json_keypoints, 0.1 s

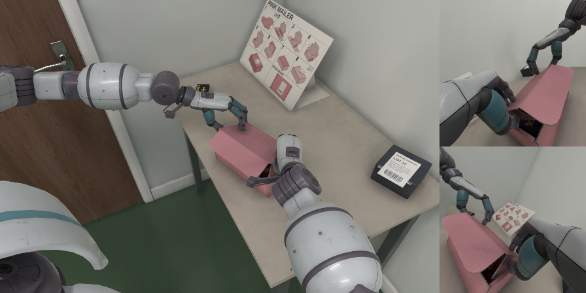R 694 -93 120, 31 35 -89, 79 43 44, 26, tips 20 38 151, 30 82 153, 6 86 153. L 706 111 114, 20 -37 -91, -69 60 -40, 32, tips 21 -36 151, 30 -89 153, 6 -88 153. Base. Camera 150 -449 864, 45 52 -72, 70 -72 -7
{"right": {"points": [656.8, -135.1, 226.4, 675.8, -103.1, 110.0, 711.8, -83.7, 130.2], "thumb": [20.0, 38.0, 150.9], "index": [29.9, 81.7, 153.2], "middle": [5.6, 86.1, 153.1]}, "left": {"points": [681.4, 155.2, 222.7, 687.6, 126.9, 103.4, 723.9, 95.5, 124.1], "thumb": [21.2, -35.8, 150.9], "index": [29.6, -89.2, 153.4], "middle": [6.0, -87.6, 152.8]}, "base": [0.0, 0.0, 0.000]}

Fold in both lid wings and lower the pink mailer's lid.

{"right": {"points": [665.0, -136.0, 222.3, 665.5, -112.5, 100.1, 715.1, -76.7, 125.1], "thumb": [22.0, 23.0, 152.9], "index": [29.8, 90.1, 155.0], "middle": [5.6, 91.0, 154.5]}, "left": {"points": [693.1, 148.6, 224.2, 686.0, 131.2, 103.0, 719.9, 95.6, 116.8], "thumb": [21.4, -36.4, 150.6], "index": [29.8, -87.1, 153.7], "middle": [6.0, -87.4, 153.1]}, "base": [-0.1, 0.0, 0.000]}
